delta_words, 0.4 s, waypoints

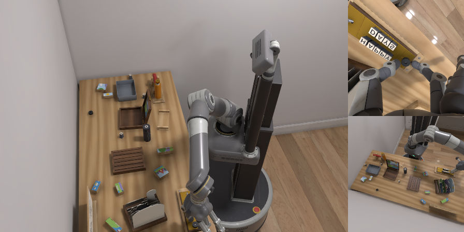R 102 1374 753, 0 100 0, 73 0 -68, 28, tips 0 -27 175, 30 124 157, 0 25 178, -30 125 157. Base. Camera 1433, 1 71 71, 100 -1 0

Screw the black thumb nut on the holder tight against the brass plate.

R down 6 away 1 ccw 42 close 1t500500500i500500500m500500500r500500500 B501500500
